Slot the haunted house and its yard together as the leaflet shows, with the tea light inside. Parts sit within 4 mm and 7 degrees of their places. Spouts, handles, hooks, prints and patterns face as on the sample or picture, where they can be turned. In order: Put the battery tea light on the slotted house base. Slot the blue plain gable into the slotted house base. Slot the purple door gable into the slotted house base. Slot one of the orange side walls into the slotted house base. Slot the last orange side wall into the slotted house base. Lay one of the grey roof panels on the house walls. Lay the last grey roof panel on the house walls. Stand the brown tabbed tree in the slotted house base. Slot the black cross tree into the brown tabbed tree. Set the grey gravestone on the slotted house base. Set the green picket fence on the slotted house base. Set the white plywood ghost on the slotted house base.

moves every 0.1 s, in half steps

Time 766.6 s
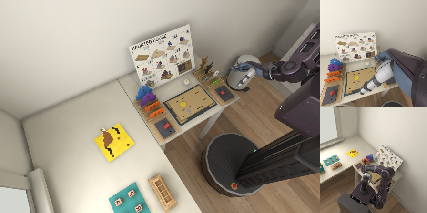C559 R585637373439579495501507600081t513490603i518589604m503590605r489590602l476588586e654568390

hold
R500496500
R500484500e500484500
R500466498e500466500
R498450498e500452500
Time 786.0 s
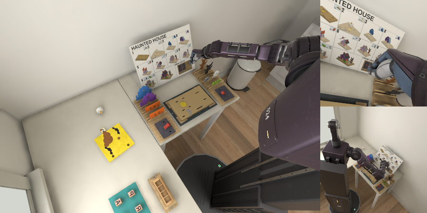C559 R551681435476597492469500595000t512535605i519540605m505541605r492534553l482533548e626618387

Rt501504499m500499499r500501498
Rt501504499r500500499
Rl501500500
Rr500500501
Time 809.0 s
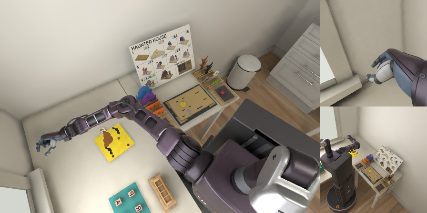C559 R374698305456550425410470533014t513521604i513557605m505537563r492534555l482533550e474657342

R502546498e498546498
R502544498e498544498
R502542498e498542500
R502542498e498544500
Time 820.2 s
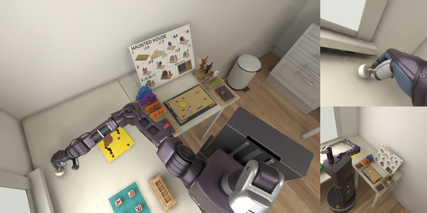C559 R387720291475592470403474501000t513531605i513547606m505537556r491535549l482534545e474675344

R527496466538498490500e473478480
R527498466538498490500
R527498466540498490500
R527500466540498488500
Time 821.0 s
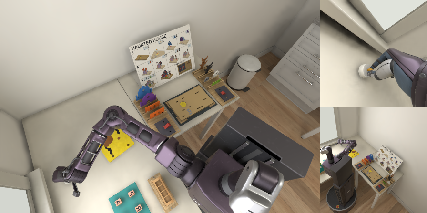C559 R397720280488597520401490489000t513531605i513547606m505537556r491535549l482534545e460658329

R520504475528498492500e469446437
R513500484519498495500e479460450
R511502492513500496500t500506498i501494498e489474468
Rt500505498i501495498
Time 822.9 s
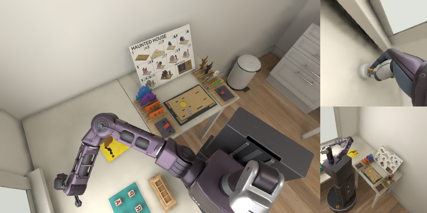C559 R400722277492593535401497488000t512530604i514547606m505537556r491535550l482534546e455648318

Rt501504499i500497499
R502502500t500502500i500499500
Rt500499500i500501500
Rt500497500i500503500
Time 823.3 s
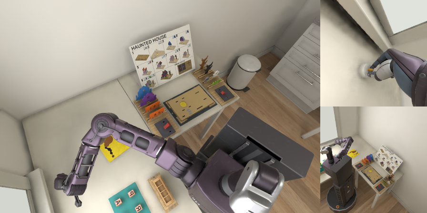C559 R400722277492593535401497488000t512529604i513548606m505537557r491535550l482534546e455648318

Rt500494500i499505500
Rt501482500i500519499m500500502r500500502l500500501
Rt501479499i499522498m500501503r500499504l501499502
Rt502479499i500520498m500501503l501499503
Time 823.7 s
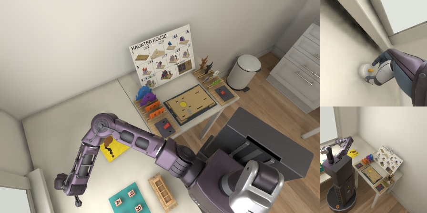C559 R400722277493593535401497488022t512516604i513563605m505537558r491534552l482533547e455648318

Rt501494500i500505500m500500504
Rt500503500i500497501m500499503r500500502
Rt500506501l500500501
Rl500500501
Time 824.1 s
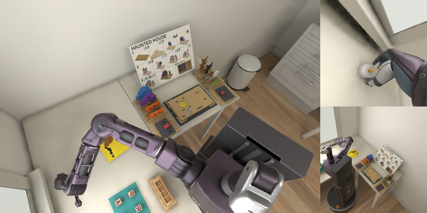C559 R400722277493593535401497488027t513512604i513567605m505536562r491534555l482533549e455648318

Ri500498500
Rt500501500
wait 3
R502498498
R502494498
R502490498
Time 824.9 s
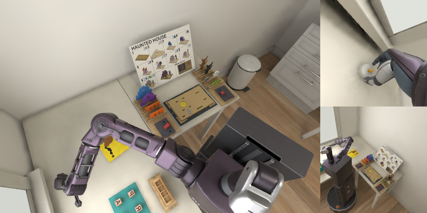C559 R400722277493593535401497488025t513513605i513565605m505536562r491534556l482533550e455648318

R502486500
R502482500
R502478500498498500500
R502476498492494497500
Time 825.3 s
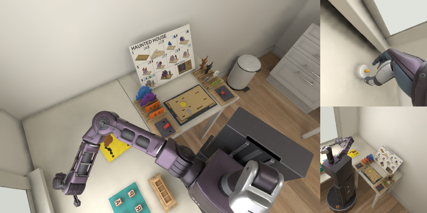C559 R400718277492594534401497487025t513513605i513565605m505536562r491534556l482533550e456648320

R502476498485488494500
R500478500477484490500
R500482500473482490500
R502488500477484492500
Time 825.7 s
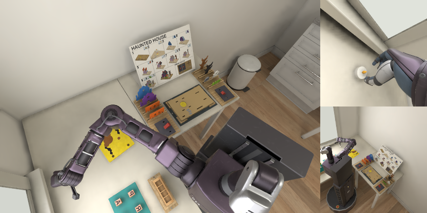C559 R400714276496598519403500477025t513513605i513565605m505536562r491534556l482533550e460655329

R502490498484488496500
R502494498492494499500
hold
hold
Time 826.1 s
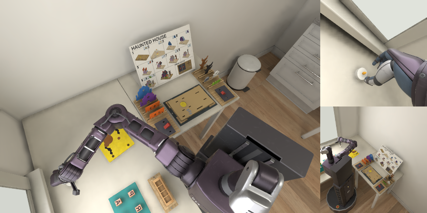C559 R400714276496599514404500473025t513513605i513565605m505536562r491534556l482533550e462661333

R500500500
hold
Rt500499500i500501501m500500501
Rt500494501i501507502m499501510
Rt500486501i504513501m499508527
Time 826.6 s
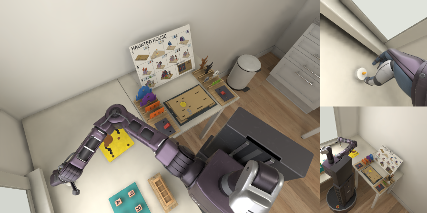C559 R400714276496599514404500473026t513513605i513566606m505536563r491534556l482533550e462661333

Rt500480499i505519499m499532539
Rt500483498m501550531
Rt500489498i504510498m501539515
Rm501524502
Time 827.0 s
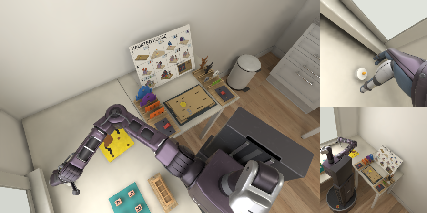C559 R400714276496599514404500473080t513491604i518587605m505579606r491534556l482533550e462660333

Rm500510499
Rm500506500
R502502498t500514501i500489501m500487500
R502506498t500516501i500488501m500487500
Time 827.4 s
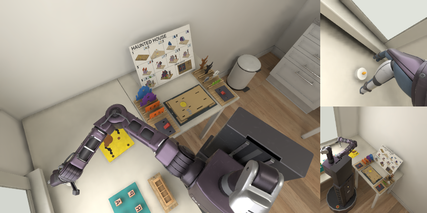C559 R400714276496599514404500473081t513492604i520586605m505586605r491534556l482533550e462660333

R504516501t500514501i500488500m500488500
R504528501t500504500i500492500m500495500
R504538503t500504500i500496500m500495500
R502542500t500502500i500501500m500499500
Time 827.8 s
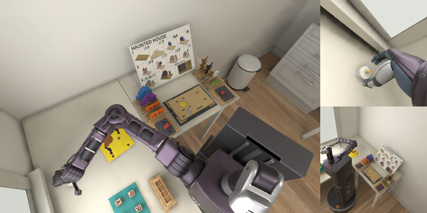C559 R400719277496599514404500473055t513505605i520572606m505573605r491534556l482533550e462660332

R502538500t500507500i500499500m500498500r500500499
R502526498t500501500i500500499r501500500
R502514498t500506500i500496500m500496500r500500499l500500499
Rt500498500i500498500m500499500r500500501l500500501
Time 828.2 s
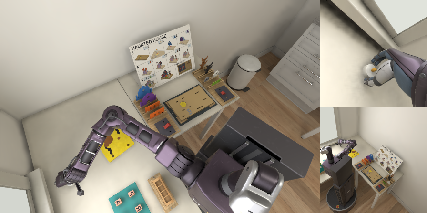C559 R400725277496599514404500473049t513510605i520572605m505571605r492534555l482533550e460658330

hold
Rl500500501
hold
Rt500504500i500495500m500495500r500500499
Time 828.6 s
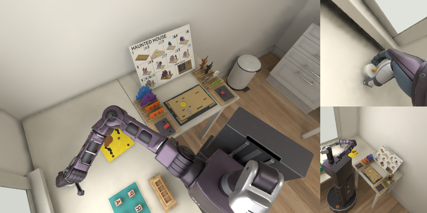C559 R400725277496599514404500473050t513508605i520570605m505571605r492534556l482533550e460658330

hold
Ri500495500m500495500
Rt500504500i500495500m500495500
Rt500504500i500495500m500495500
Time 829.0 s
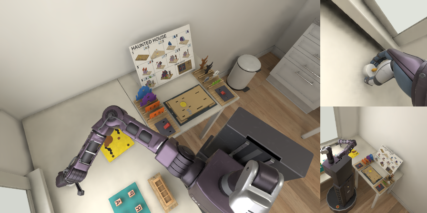C559 R400725277496599514404500473038t513513605i520563605m505564605r492534555l482533550e460658330

Rt500504500i500495500m500495500
Rt500505500i500495500m500495500
Rt499500500i500499500m500495500
Rt500504499i500498499m500499499
Rt500509498i500496499m500498499r500500499l501500498
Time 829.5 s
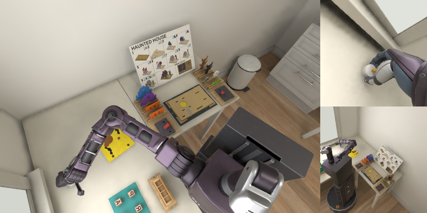C559 R400725277496599514404500473034t513514605i520560605m505560606r492534555l482533550e460658330

Rt501513497i500495499m500497498r500500497
Rt501511498m500495498
Rt501511498i499494499m500494498l501500498
Ri499493499r500500498
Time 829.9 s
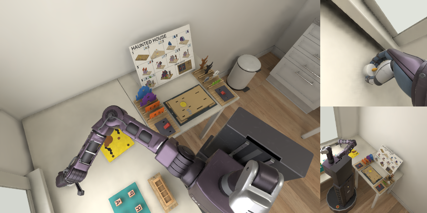C559 R400725277496599514404500473032t513516604i520560605m505560605r492534552l483533548e460658330

Rr500500498l501500498
hold
Rr500500498l500500498
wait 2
Rm500495499r500501498l500501498
R502490500e500490500
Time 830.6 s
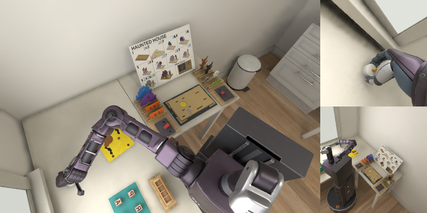C559 R400725277496599514404500473032t513516604i520560605m505560605r492534549l482533545e460658330

R502478500e500478500
R502464498e500464498
R502454498e502462502
R500446498t502511499r500501499l500501499e503462505
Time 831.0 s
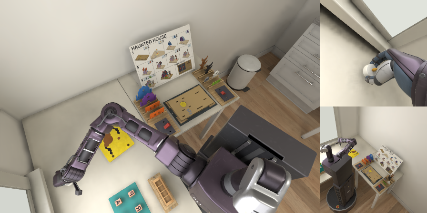C559 R400718277496599514404500473032t513516604i520560606m505560605r492534548l482534543e460652330

R502450500e503464505
R502454500e502460502
R502456500e500458500
R502456498e500458500
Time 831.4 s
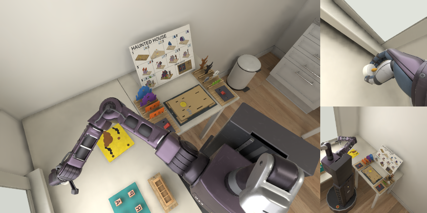C559 R400709277496599514404500473032t513516605i520560606m505560605r492535547l482535543e461645331

R502458498e500458500
R502460498e500458500
R502460500e500458500
R502456500e500458500
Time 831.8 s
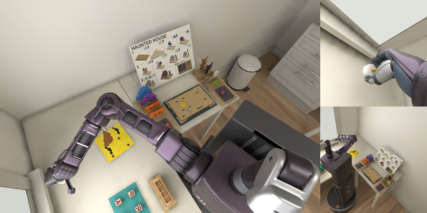C559 R400701277496599514404500473032t513516605i520560606m505560605r492535547l482535543e461636331

R502456498e500456500
R500456498e500458498
R502460498e500462500
R502460500e500464500
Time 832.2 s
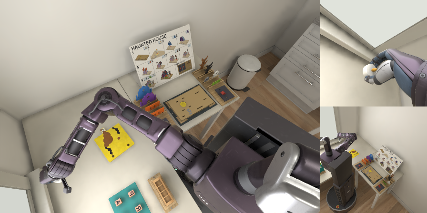C559 R400693277496599514404500473032t513516605i520560606m505560605r492535547l482535543e461628331

R502458498e500462500
R502460498e500462500
R502462498e500462500
R502462500e500462500
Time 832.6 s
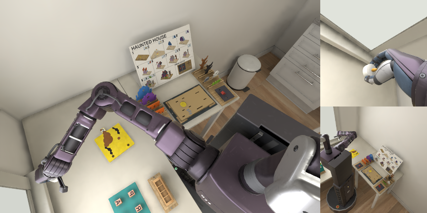C559 R400685277496599514404500473032t513516605i520560606m505560605r492535547l482535543e461621331

R500460500e500460500
R500462498e500460500
R502466498e498462498
R502474498e497460495
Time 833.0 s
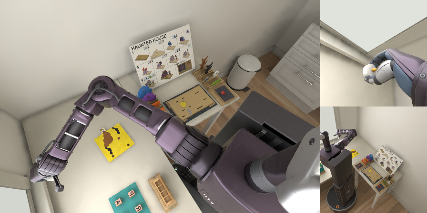C559 R400678277496599514404500473032t513516605i520560606m505560605r492535547l482535543e461613331

Re497470495
hold
hold
hold
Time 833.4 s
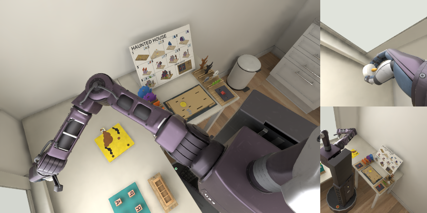C559 R400677277496599514404500473032t513516605i520560606m505560605r492535547l482535543e460610330

hold
hold
B499500496
B497500489
B495500479
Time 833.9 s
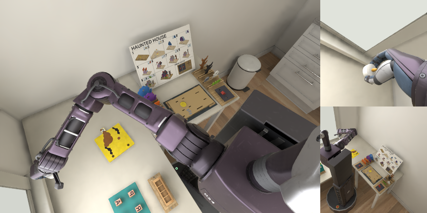C559 R401677280496599514403500475032t513516605i520560606m505560605r492535547l482535543e461610332

B493500469
B490500460
B488500451
B486500444
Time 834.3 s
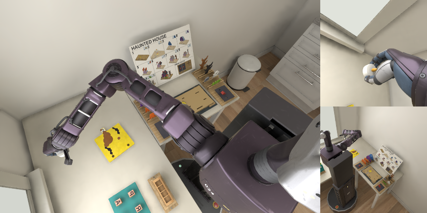C559 R405677304498599514401500487032t513516605i520560606m505560605r492535547l482535543e470610346

B485500437
B483500432
B482500425
B481500421
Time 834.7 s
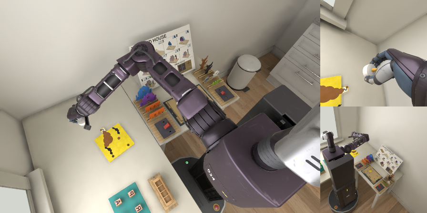C559 R419677341501599514400500507032t513516605i520560606m505560605r492535547l482535543e490610368

B481501417
B480501415
B479501413
B479500414
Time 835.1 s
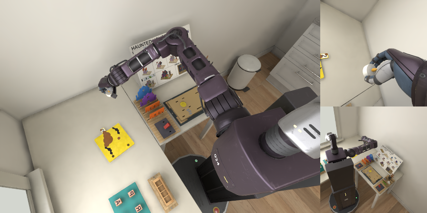C559 R445677381504599513405500531032t513516605i520560606m505560605r492535547l482535543e521610390

B479500414
R502498498 B480501417
B481501420
B482501424
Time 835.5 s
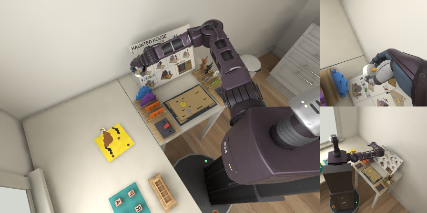C559 R480677413507599512415500553032t513516605i520560606m505560605r492535547l482535543e556610404

B483500429
B484500436
B486500441
B488500449
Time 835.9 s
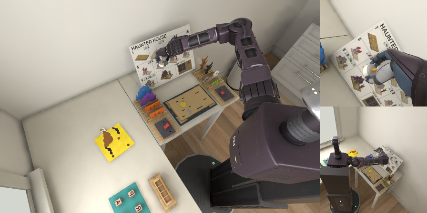C559 R511677431509599510426500567032t513516605i520560606m505560605r492535547l482535543e585610408

B490500456
B492500466
B494500475
B496499484
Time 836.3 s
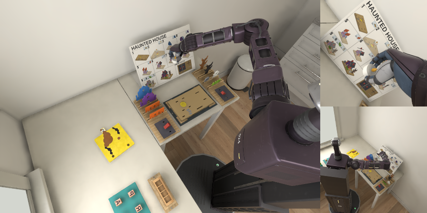C559 R527677438510599510433500574032t513516605i520560606m505560605r492535547l482535543e601610409

hold
hold
hold
hold
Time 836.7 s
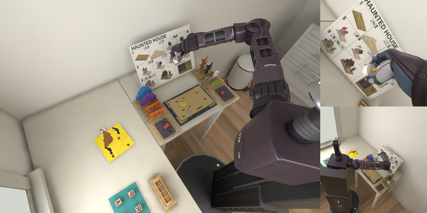C559 R528677439510599510433500574032t513516605i520560606m505560605r492535547l482535543e603610409

hold
Rt500511498r499501500
hold
hold
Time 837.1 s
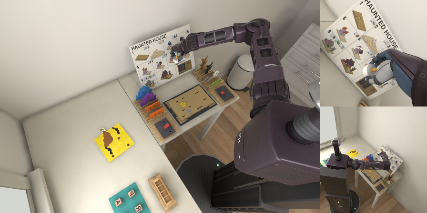C559 R528677439510599510433500574032t513516605i520560606m505560605r491536547l482535543e603610409

R502504490502498502500
R505510481503494505500
R511524465507486507500
R516534450508480511500
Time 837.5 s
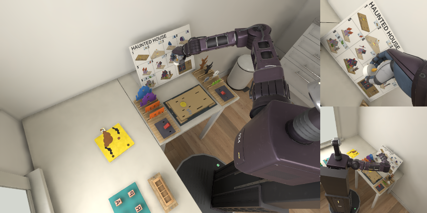C559 R530680435507599513429496570032t513516605i520560606m505560605r491536547l482535543e607615408

R521548430508476511500
R525556415508476511500
R527564403507476507500e551566469
R528568397506476503500e543552472
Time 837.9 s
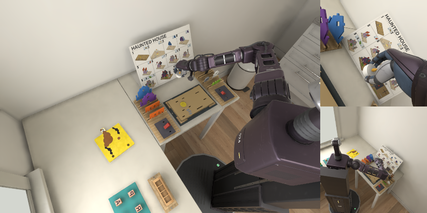C559 R534691419498598519419487557032t513516605i520560606m505560605r491536547l482535543e618632403

R528568395502476498500e532544475
R528568397497476495500e524542475
R527568401493476491500e515536480
R524566409492478489500
